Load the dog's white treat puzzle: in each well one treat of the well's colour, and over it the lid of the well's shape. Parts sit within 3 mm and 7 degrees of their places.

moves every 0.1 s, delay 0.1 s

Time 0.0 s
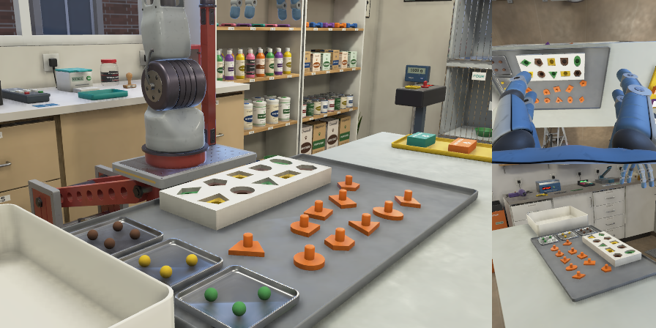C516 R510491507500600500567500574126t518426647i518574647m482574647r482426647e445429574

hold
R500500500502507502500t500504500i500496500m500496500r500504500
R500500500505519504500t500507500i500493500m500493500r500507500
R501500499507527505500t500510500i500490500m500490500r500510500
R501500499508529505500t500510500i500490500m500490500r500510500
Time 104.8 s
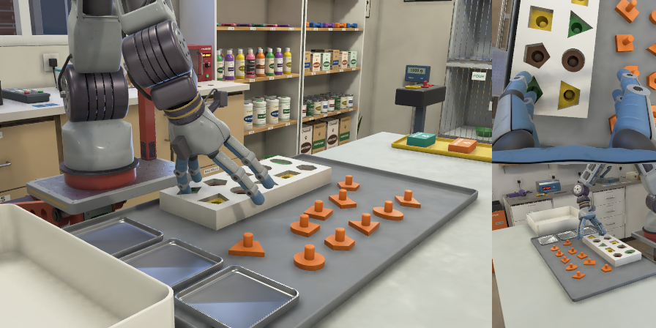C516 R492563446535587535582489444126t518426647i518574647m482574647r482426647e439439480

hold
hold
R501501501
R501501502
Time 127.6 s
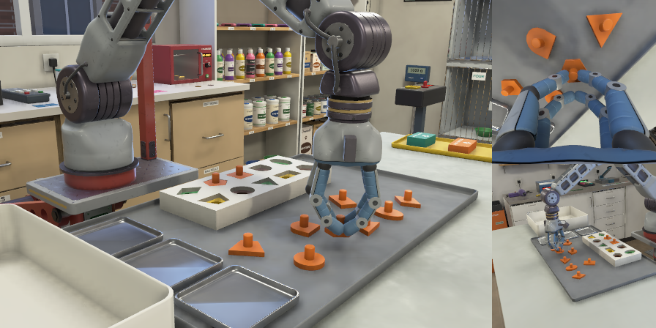C516 R535562417500600500599500488009t518487646i518512646m482507644r482495644e471456474

R497492546500502500500
R497498553501503500500
R497499554501503501500
R497500554500503501500
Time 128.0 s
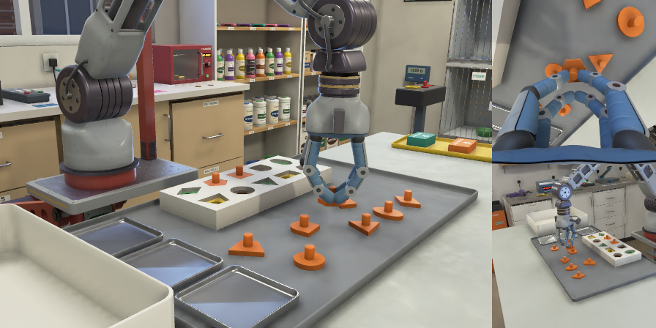C516 R534559436500600500599500484009t518487646i518512646m482507644r482495644e467448486

R497500554500502500500
R496500554501502500500
R497500554501503500500
R497500554500503500500
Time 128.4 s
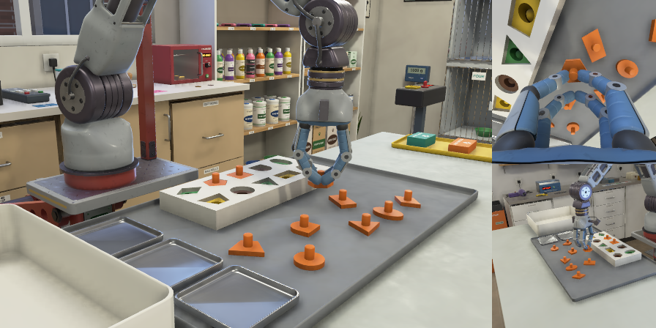C516 R532559458500600500598500481009t518487646i518512646m482507644r482495644e464442497

R497500553500502500500
R497500552501502500500
R497500548501502500500
R498502535
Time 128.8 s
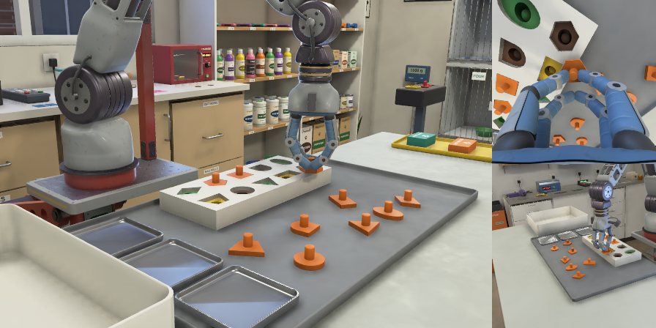C516 R531559480500600500597500478009t518487646i518512646m482507644r482495644e460438507

R499504520
R500503508
hold
hold
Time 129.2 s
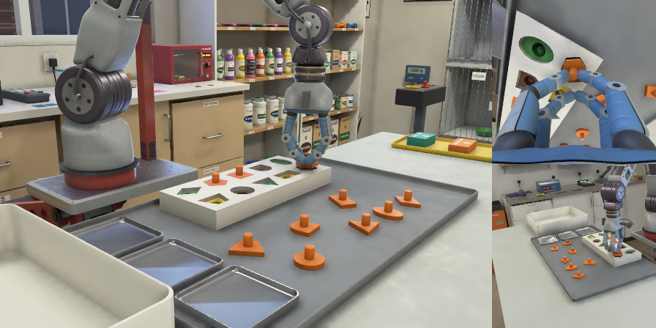C516 R531560488500600500597500477009t518487646i518512646m482507644r482495644e460438509

hold
R500502499
R499504499500501500500
R499505500
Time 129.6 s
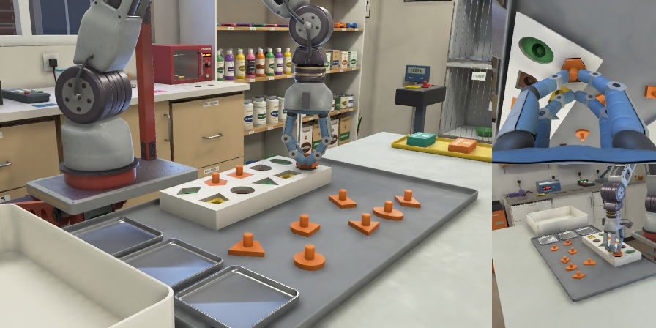C516 R530561488500600500597500477009t518487646i518512646m482507644r482495644e460438509

R500505500
R501506500
R500506500
R500504500
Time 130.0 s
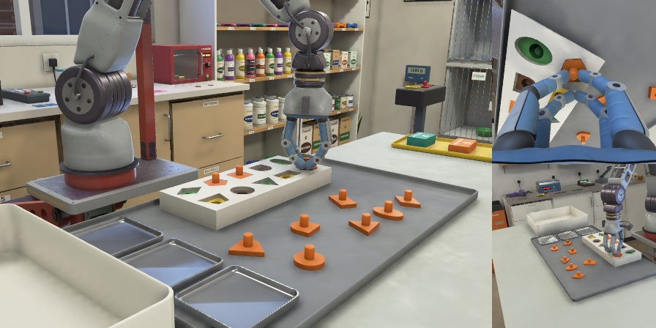C516 R530563488500600500597500476009t518487646i518512646m482507644r482495644e462439508

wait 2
R500501500t500505498i500493498m500496499r500504499
Rt500501500i500499500m500499500r500501500
Rt500499500i500501500m500501500r500499500
hold
Rt500499499i500501499m500501499r500499499
R500501500t500499500i500501500m500501500r500499500
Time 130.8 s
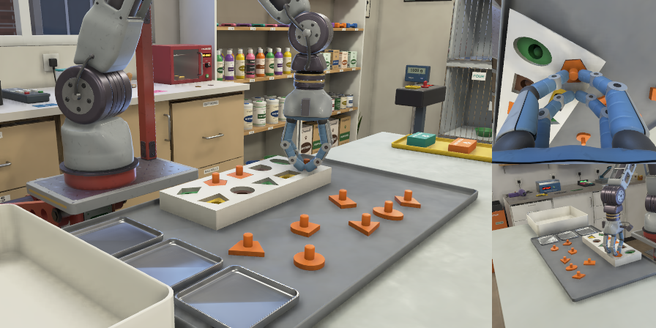C516 R531563488500600500597500476012t518486647i518514647m482509645r482494645e462439508

Rt500495500i500505500m500505500r500495500
Rt500494500i500506500m500508501r500490501
Rt500496500i500505500m500508502r500489502
R500495500i500502500m500507502
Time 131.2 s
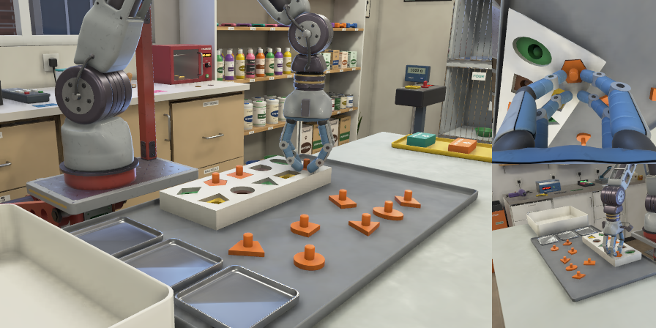C516 R531564488500600500597500476023t518480646i518519646m482515645r482486645e462439508

R500488499r500495501
R503484492
R507486483
R513491472
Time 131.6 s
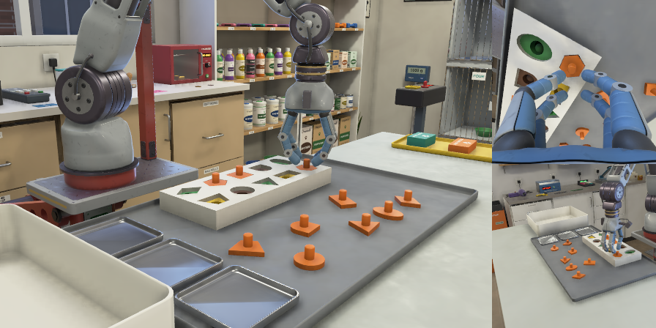C516 R532558485500600500597500476023t518480646i518519646m482519647r482481646e460438508

R517495462
R520500457
R520501456
R518507461
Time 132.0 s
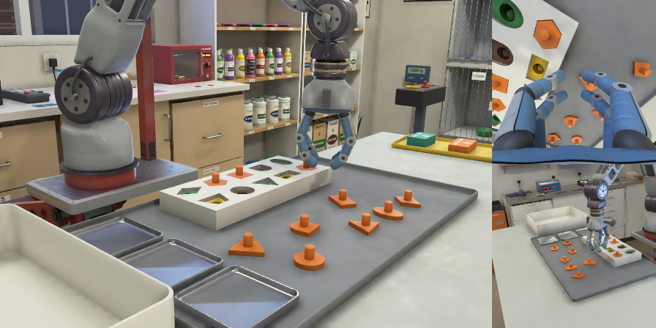C516 R540557468500600500597500476023t518480646i518519646m482519647r482481646e467443500

R514512469
R508516481
R504516491
R501511497
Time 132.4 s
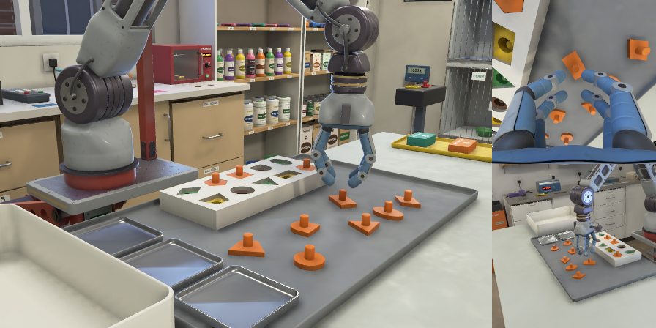C516 R543563459500600500597500476023t518480646i518519646m482519647r482481646e473449494

hold
hold
hold
R501506501
R501512502
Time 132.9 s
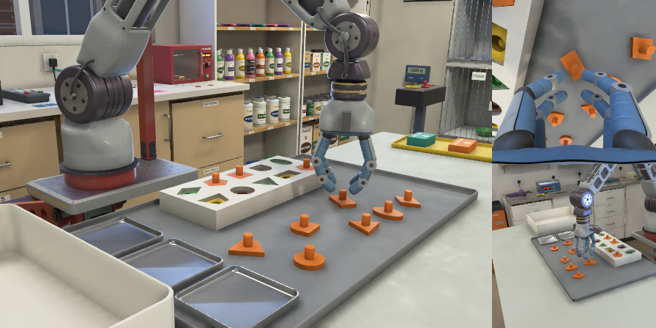C516 R544565459500600500597500476023t518480646i518519646m482519647r482481646e474449493

R501514502
R500511501
R500507500
hold
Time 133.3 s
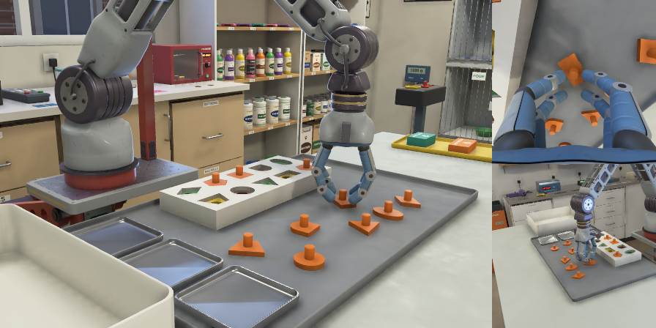C516 R544569459500600500597500476023t518480646i518519646m482519647r482481646e476451493

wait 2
Rt500503500i500497500m500496500r500502500
Rt500504500i500495500m500495500r500504500
Rt500504500m500495500
Rt500504500i500495500m500495500r500504500
Rt500504500i500495500m500495500r500504500
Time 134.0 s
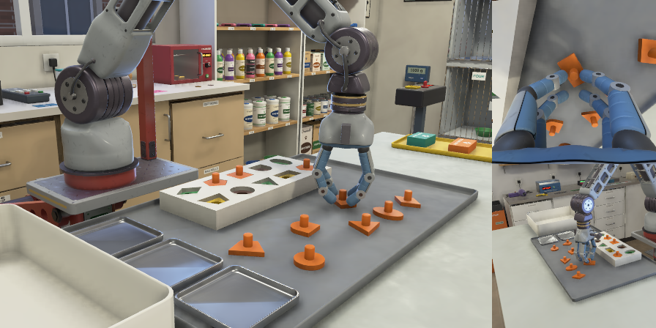C516 R544570459500600500597500476015t518484646i518515646m482514647r482484646e476451493

Rt500504500i500495500r500504500
Rt500499500i500499500m500497500r500504500
R500499500t500501499i500498499m500498499r500501500
R500492500t500505498i500492497m500494497r500504498
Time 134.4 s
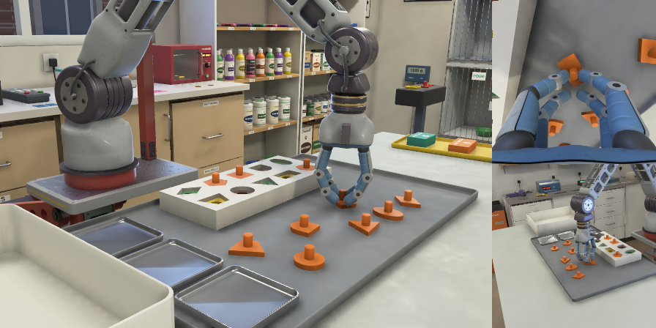C516 R544569459500600500597500476012t518486647i518513647m482510647r482488646e476451493

R499483500500502500500t500509497i500488495m500489495r500509496
R495472503500508500500t500510496i500486494m500488495r500510495
R490467507500516500500m500492496
R482471512500523500500m500493497
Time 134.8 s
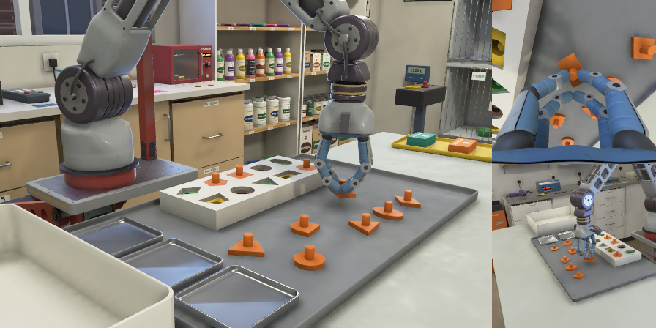C516 R543561460500600500595500469009t518487646i518512646m482504644r482492644e470446496

R475481517500528500500r500507497
R470491521501531501500
R469497522501531501500
R469500522500531500500
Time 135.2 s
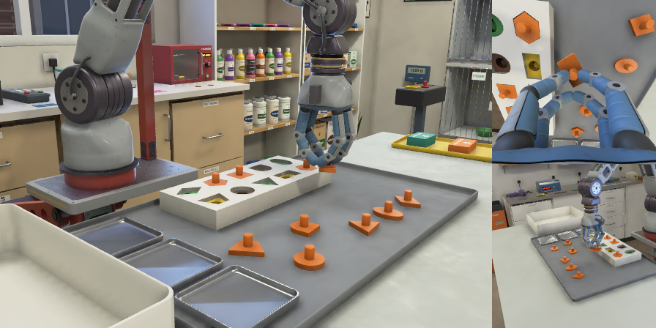C516 R532554467500600500575500434009t518487646i518512646m482504644r482492644e460439501

R469501523500530500500
R471505522500529500500
R475509520500525501500
R483512514500515501500
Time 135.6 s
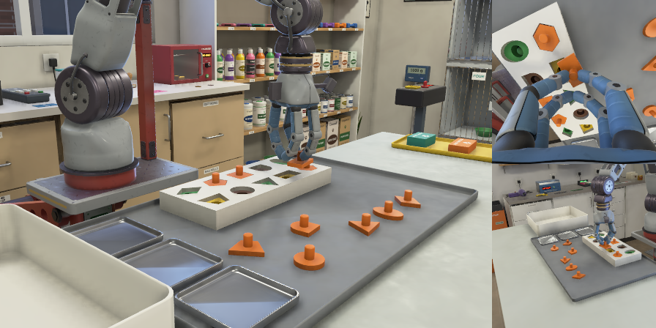C516 R519556476500600500541500409009t518487646i518512646m482504644r482492644e451435507

R492514507501506500500
R498510501
hold
R500500500
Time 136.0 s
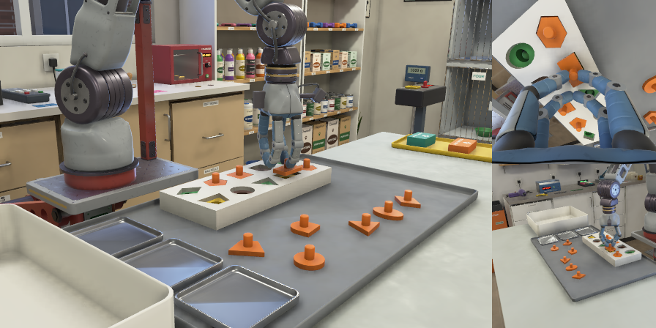C516 R516560479500600501532500405009t518487646i518512646m482504644r482492644e451435507

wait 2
R500501499
R500502499500499500500
R500504499
R500505500
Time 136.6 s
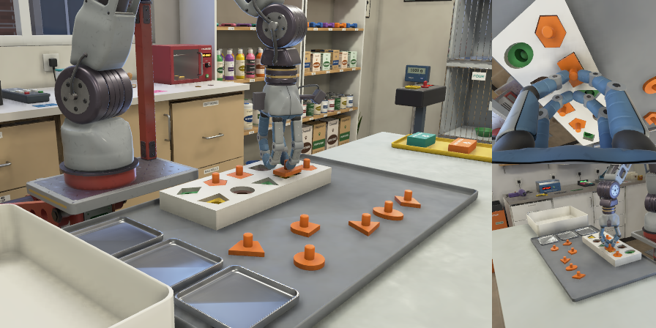C516 R516561479500600501533500406009t518487646i518512646m482504644r482492644e452435506

R500506500
R500506500
hold
hold
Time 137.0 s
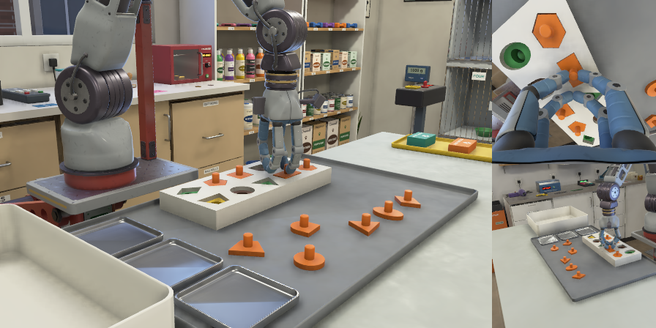C516 R516563479500600501533500406009t518487646i518512646m482504644r482492644e453436506

hold
Rt500505499i500493498m500496499r500504499
R500501500500500499500t500501500i500499500m500499500r500501500
Rt500499500i500501500m500501500r500499500
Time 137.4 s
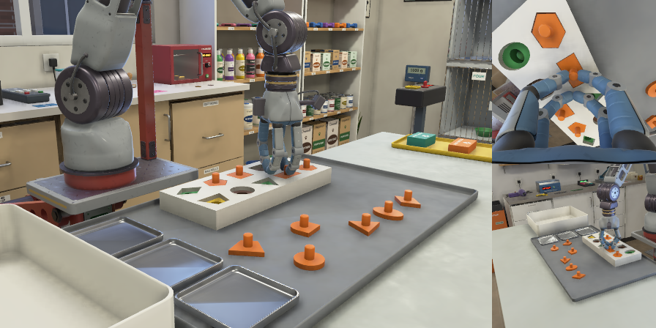C516 R516563479500600501533500406010t518487646i518512646m482504644r482492644e453436506

hold
Rt500499499i500501499m500501499r500499499
Rt500499500i500501500m500501500r500499500
Rt500495500i500505500m500505500r500495500
R500498500t500494500i500506500m500511501r500493501
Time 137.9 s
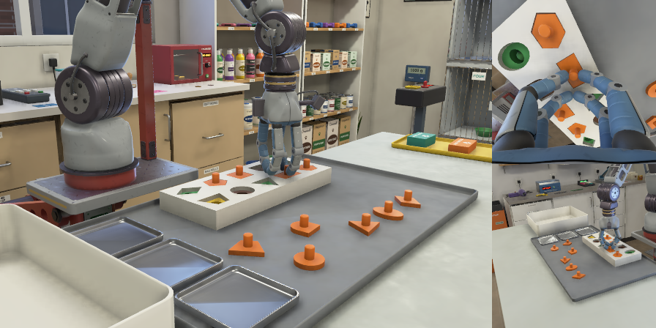C516 R516563479501600501533500406013t518485646i518514646m482506644r482490644e453436506

R501491500t500496500i500505500m500511502r500492502
R505485497i500502500m500509502
R515484488r500496501
R526489479500499501500
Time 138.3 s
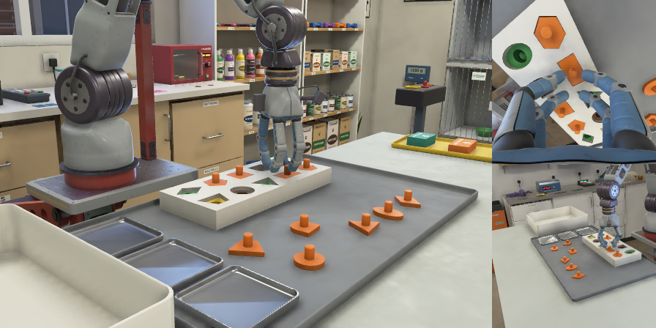C516 R518559478501600501533500406023t518480646i518519646m482517646r482482646e452435506

R536495472500497501500m500502500
R542499467500497500500
R544500465500497500500
R544500465499497500500
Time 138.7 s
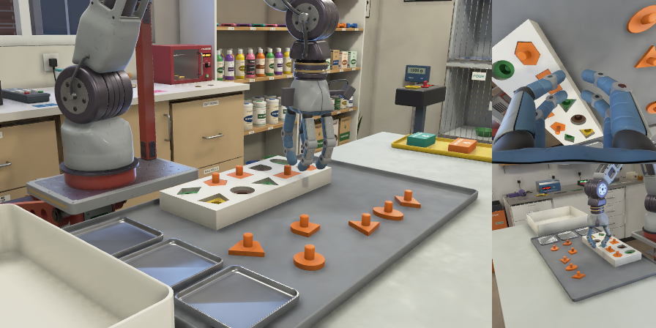C516 R533557466500600501536501407023t518480646i518519646m482519646r482481646e464442498

R544501466499496500500
R542503467499497500500
R538508470500497500500
R530513476
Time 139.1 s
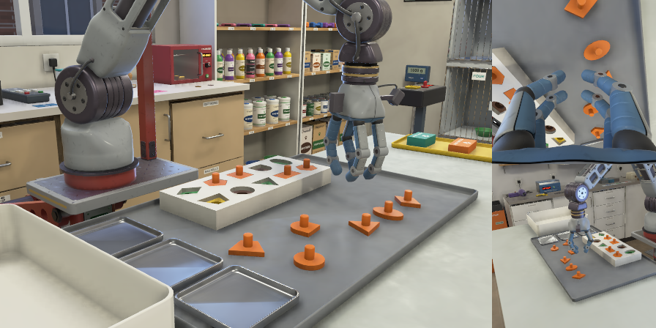C516 R551557452499600500541500409023t518480646i518519646m482519646r482481646e478454489

R518518486
R508517494
R502511498
hold
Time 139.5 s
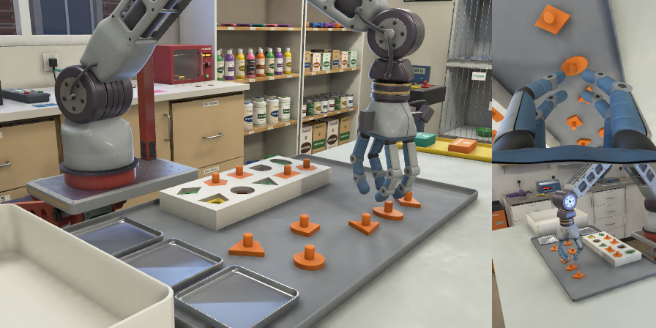C516 R558564446499600500542501409023t518480646i518519646m482520646r482481646e483460486

hold
R499505501500499500500
R499510502
R499513502
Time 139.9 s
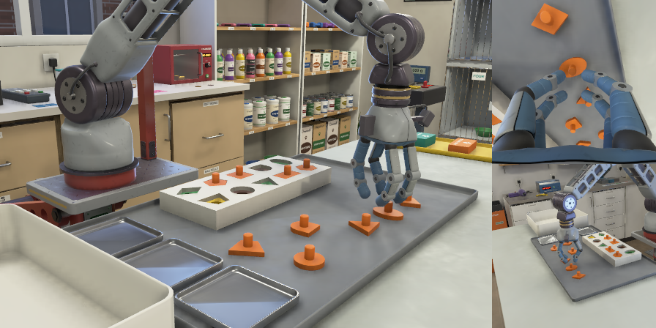C516 R557566447500600500543500410023t518480646i518519646m482520646r482481646e484460486

R499512501
R500508500
hold
hold
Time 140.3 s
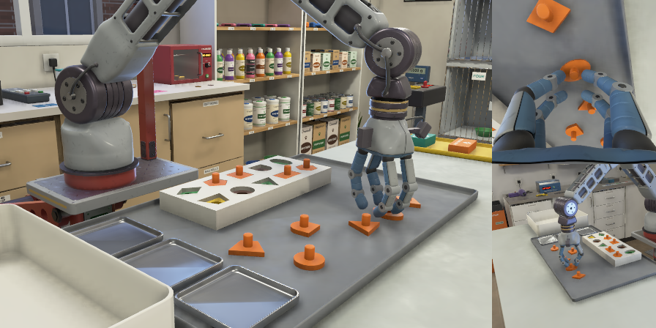C516 R557570447500600500543501410023t518480646i518519646m482520646r482481646e485461485

hold
Rt500503500i500497500m500498500r500502500
Rt500504500i500496500m500496500r500504500
Rt500504500i500496500
Rt500504500i500495500m500496500r500504500
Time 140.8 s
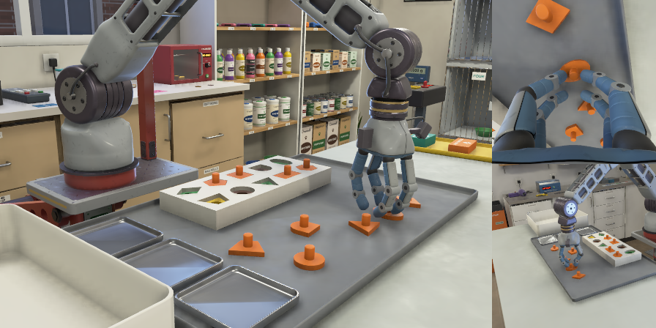C516 R557570447500600500543500410017t518484646i518516646m482517646r482484646e485461485

Rt500504500i500495500m500496500r500504500
Rt500504500m500496500r500504500
Rt500499500i500499500m500496500r500504500
R500498500t500501500m500498500r500501500
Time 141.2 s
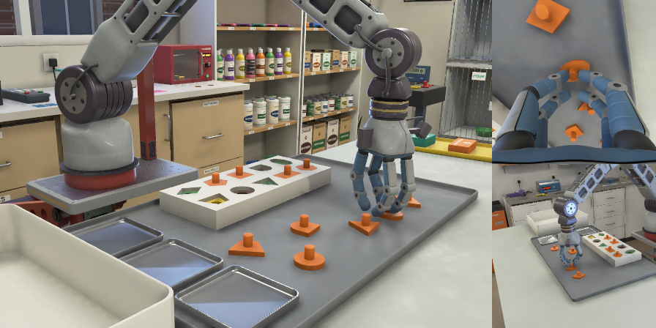C516 R557570447500600500543500410012t518486647i518514647m482512646r482488646e485461485

R500491500t500504498i500494497m500496498r500504498
R499481501t500509497i500489496m500492497r500508497
R496469506t500510496i500486494m500489495r500511495
R491464512
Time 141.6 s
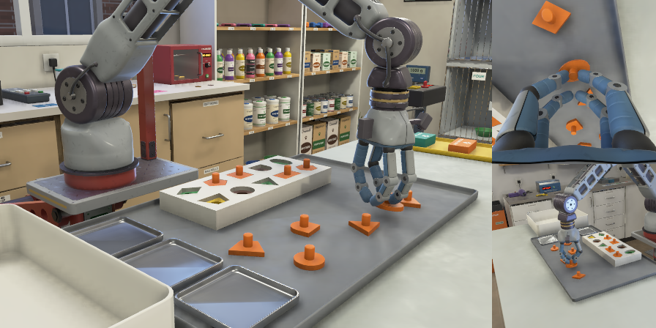C516 R557562448500600500543500410009t518487646i518512646m482507644r482494644e482458487

R483471523i500486494
R476485532500499500500i500486495
R470494539
R466498542500499500500
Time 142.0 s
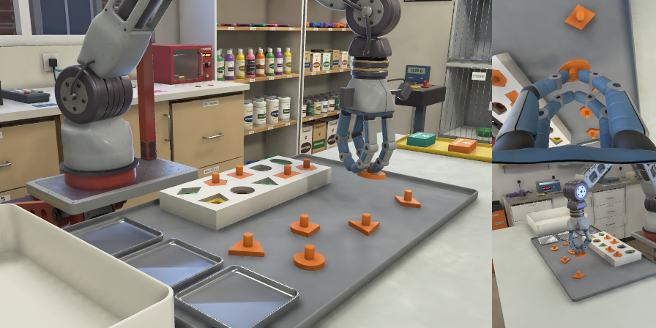C516 R547554460500600500543500410009t518487646i518512646m482506644r482494644e472447495

R465499544
R466500544500499501500
R466500544
R466500544500499500500
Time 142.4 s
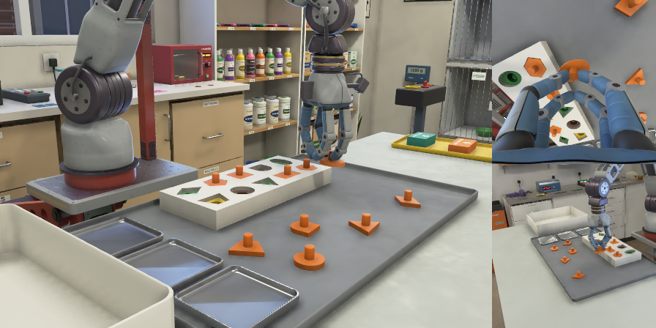C516 R533554478500600499545499411009t518487646i518512647m482506644r482494644e460439506

R466499544500499500500
R466501543
R469505539501499501500
R474509533
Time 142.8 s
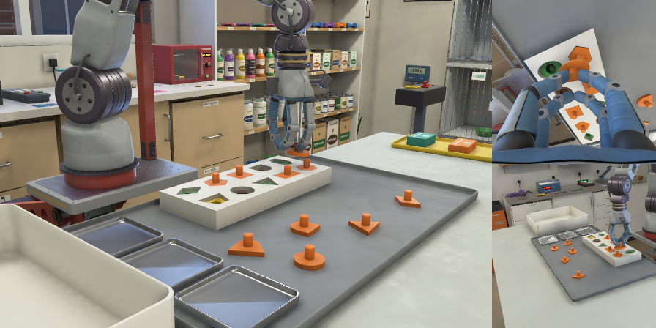C516 R519555496500600499546499411009t518487646i518512647m482506644r482494644e448433514

R484513521
R493514510
R499510502
hold
